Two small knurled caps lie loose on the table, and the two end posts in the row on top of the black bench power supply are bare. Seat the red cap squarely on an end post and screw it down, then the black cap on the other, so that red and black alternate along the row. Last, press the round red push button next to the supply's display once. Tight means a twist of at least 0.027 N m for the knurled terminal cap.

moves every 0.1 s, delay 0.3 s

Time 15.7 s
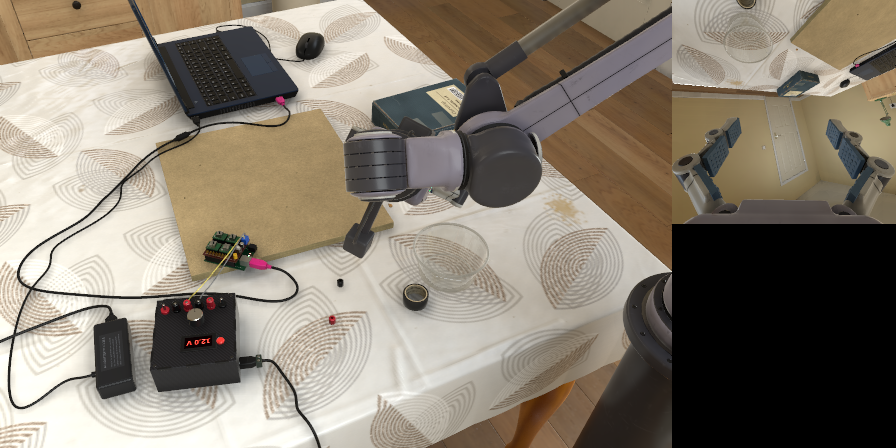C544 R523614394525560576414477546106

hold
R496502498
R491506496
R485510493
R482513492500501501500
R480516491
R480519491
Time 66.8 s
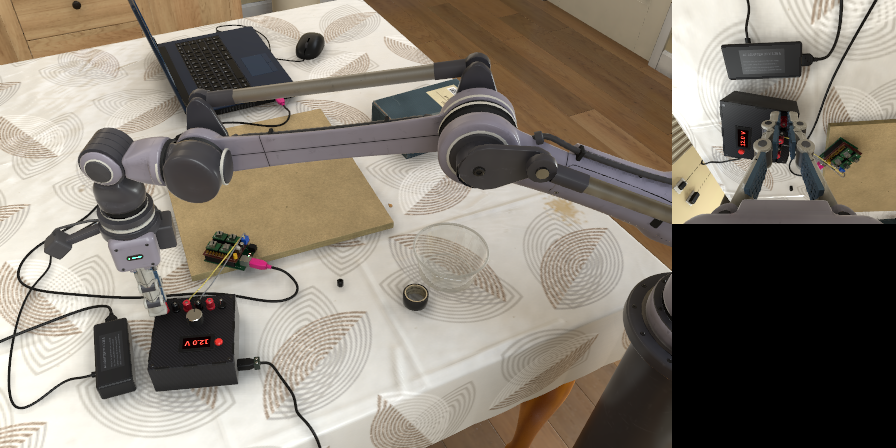C544 R439660381500600500477500597009

R500500501500508500500
R500500501500516500500
R500500501500518500500
R500500501500518500500
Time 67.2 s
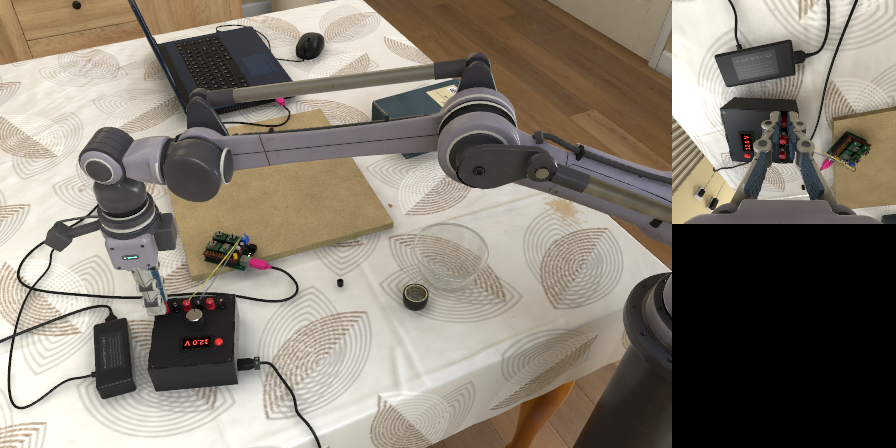C544 R439660381500600500486500599009

R500500501501519500500
R500500501501518500500
R500500501500511500500
hold
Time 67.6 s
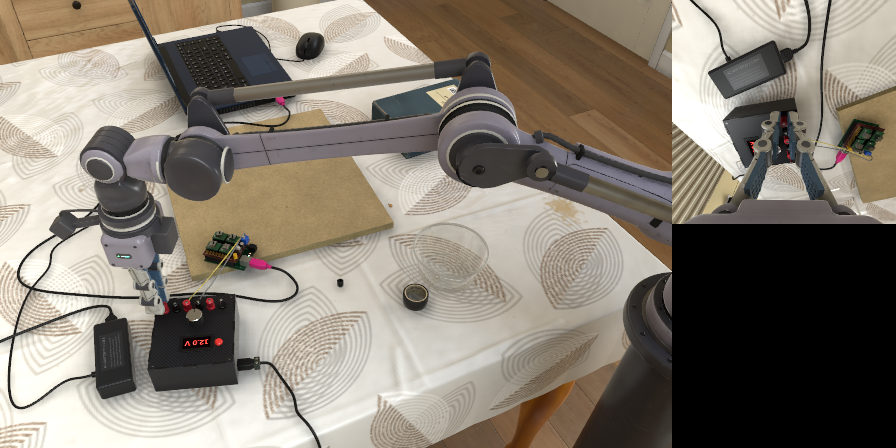C544 R439660381500600499508501600009

hold
R500500500500500500507
hold
hold
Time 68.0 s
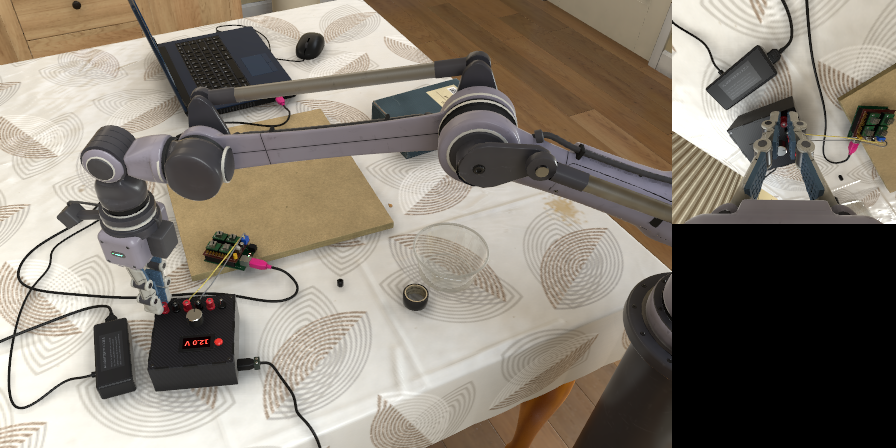C544 R439660382500600500528500596009

hold
R501498500
R509491503
R519484507500499500500
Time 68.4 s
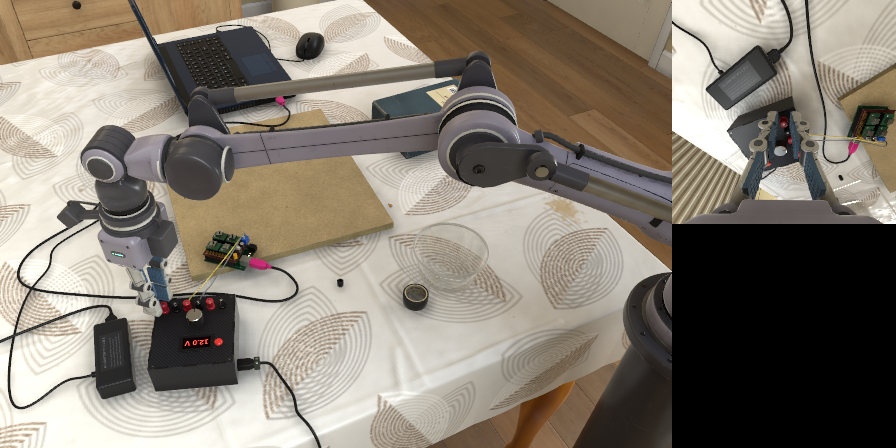C544 R439660382500600500528500596016

R532483512500492500500
R542487515500484500506
R550492518500477500500
R554496519500472500500
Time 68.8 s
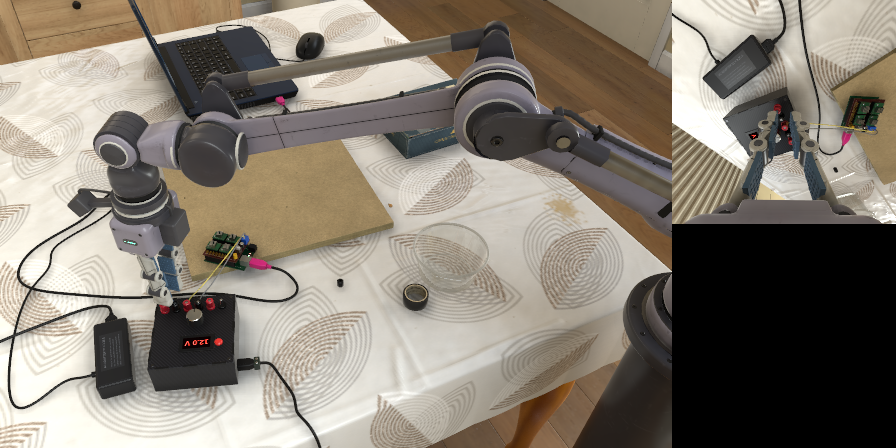C544 R445655384500600500526500597016

R558501521500468499500
R559505521500465499500
R558509521500464499500
R555513520500466499500
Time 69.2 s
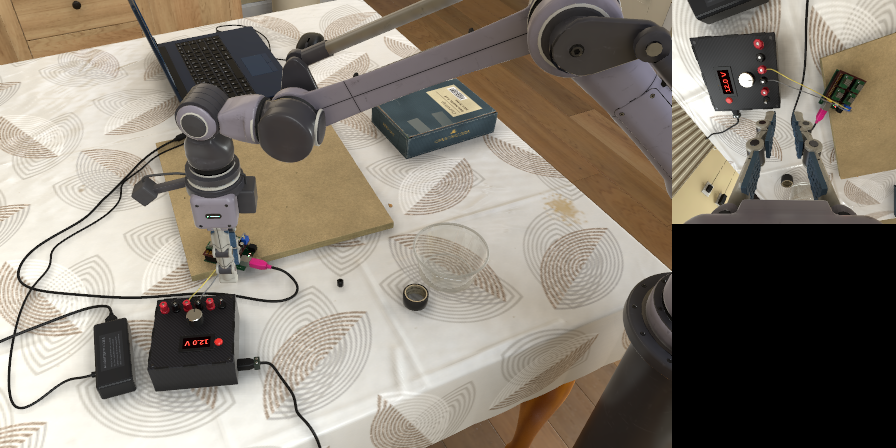C544 R466652392499600500490500600022

R548519518500468499500
R540523515501472500500
R528527511501479500500
R517527507500486499500
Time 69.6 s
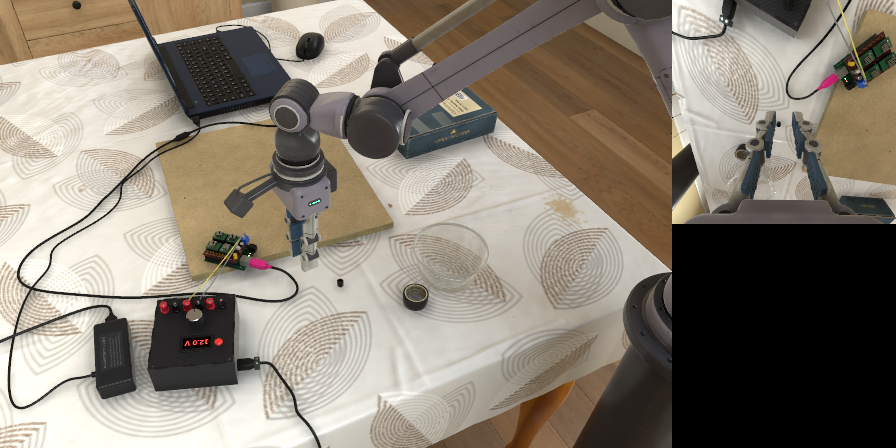C544 R488656400500600499448500585022

R507517503500492499500
hold
hold
hold
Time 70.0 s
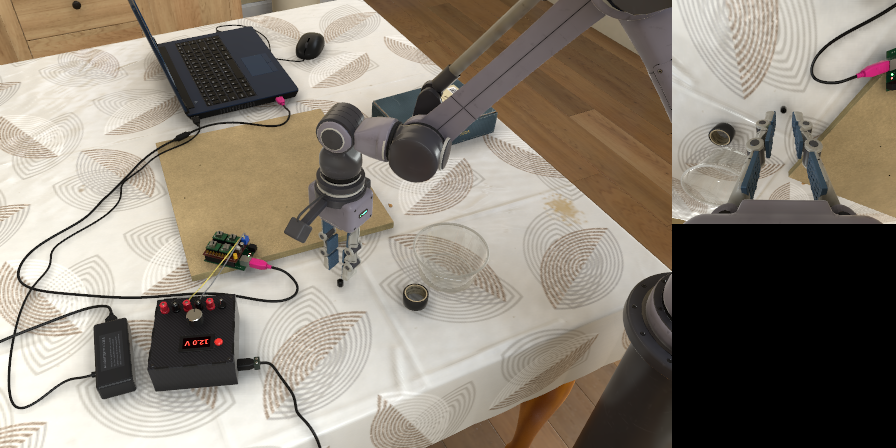C544 R501668405500600500422500563022

hold
R501506502
R502511504
R502513503
R500512501
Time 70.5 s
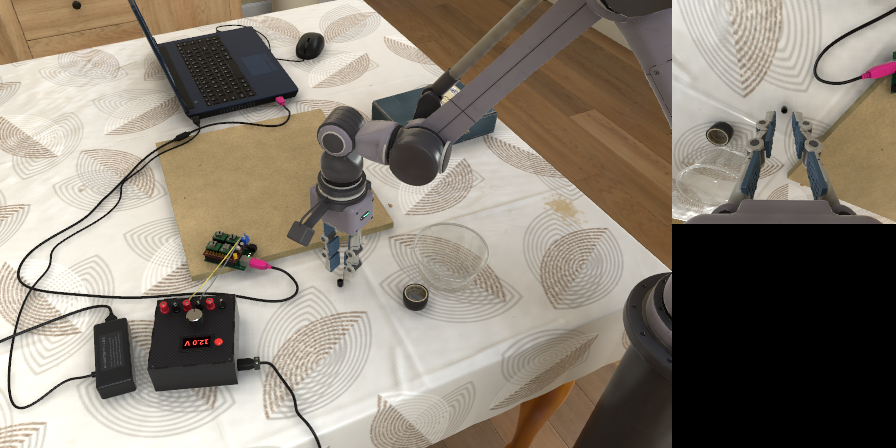C544 R502668405500600500421500562022

R500508500
hold
hold
R500500500500500500478
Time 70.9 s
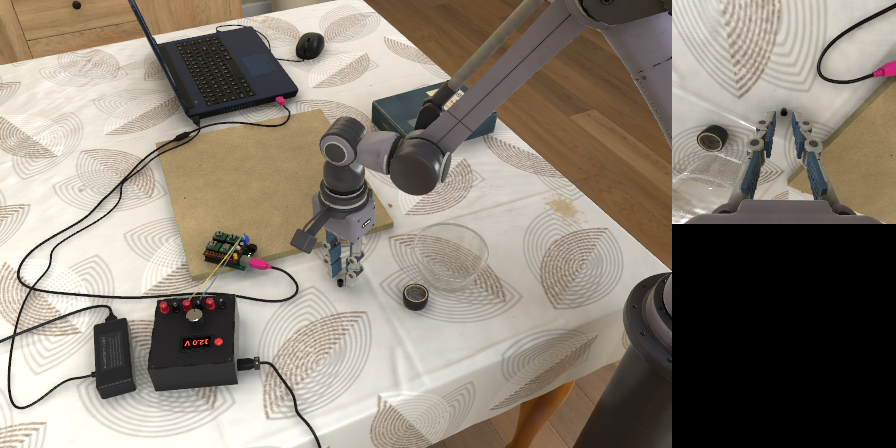C544 R502673406500600500422500562022

hold
hold
hold
hold
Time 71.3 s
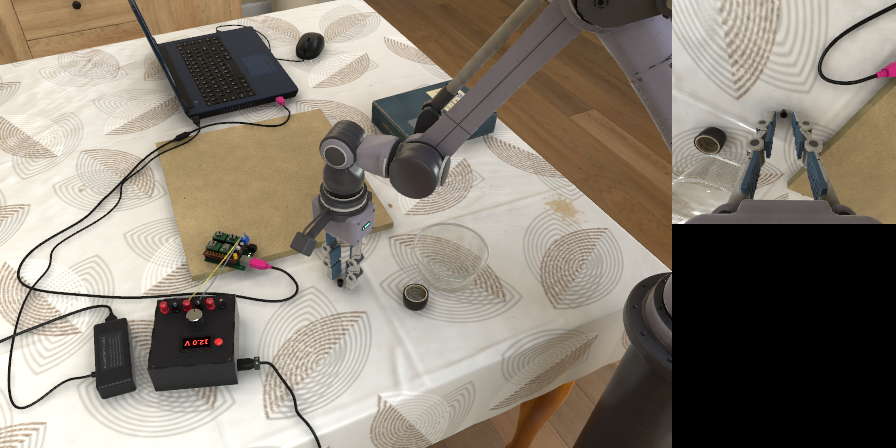C544 R502674406500600500422500562022

hold
R495485497
R488470493500501500500
R475466486
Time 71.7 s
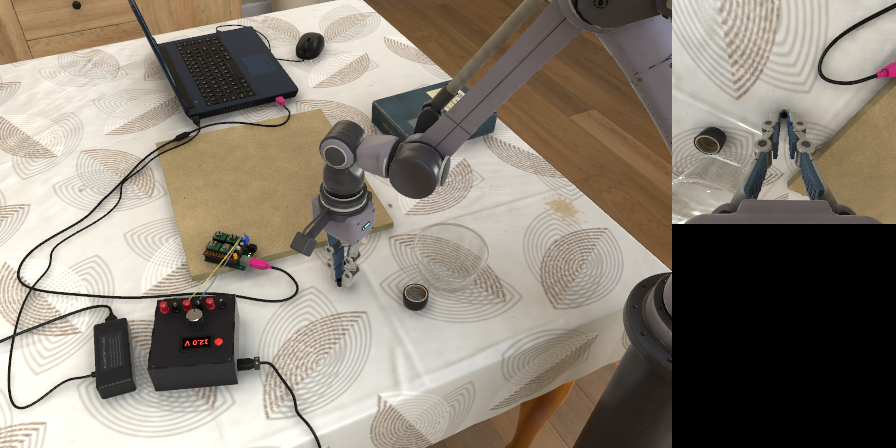C544 R502674406500600500422500562009

R461469480500501500500
R450475473500501500500
R444481470
R443488469500501501500
